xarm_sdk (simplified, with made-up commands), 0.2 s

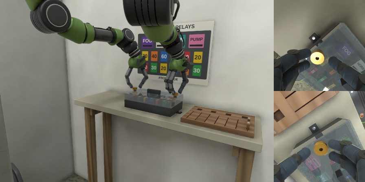R 596 -112 952, -5 3 -100, -89 46 6, 29, tips 0 -24 145, 12 23 146, -12 23 146. L 596 104 952, -4 4 -100, 65 -75 -6, 30, tips 0 24 146, 12 -22 147, -12 -23 147. Base. Camera -151 -390 1118, 82 53 -22, 55 -84 1
right.set_servo_cartesian([595.8, -112.0, 952.2, 176.5, -0.1, -117.2])
right.set_gripper_position(199)
right.move_thumb(0.0, -23.7, 145.3)
right.move_index(11.5, 22.9, 146.5)
right.move_middle(-11.5, 22.8, 146.2)
left.set_servo_cartesian([596.1, 104.3, 952.2, -176.7, 0.2, 40.9])
left.set_gripper_position(200)
left.move_thumb(0.0, 24.1, 145.5)
left.move_index(11.5, -22.4, 146.5)
left.move_middle(-11.5, -23.0, 146.7)
base.move(0.0, 0.0, 0.0)

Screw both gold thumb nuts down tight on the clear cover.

right.set_servo_cartesian([596.1, -111.4, 945.5, 176.4, -0.1, -96.1])
right.set_gripper_position(197)
right.move_thumb(0.0, -23.5, 145.6)
right.move_index(11.5, 23.0, 146.4)
right.move_middle(-11.5, 22.9, 146.2)
left.set_servo_cartesian([596.5, 104.7, 945.7, -176.6, -0.2, 62.0])
left.set_gripper_position(201)
left.move_thumb(0.0, 23.6, 145.6)
left.move_index(11.5, -22.2, 146.2)
left.move_middle(-11.5, -22.9, 146.7)
base.move(0.1, 0.0, 0.0)
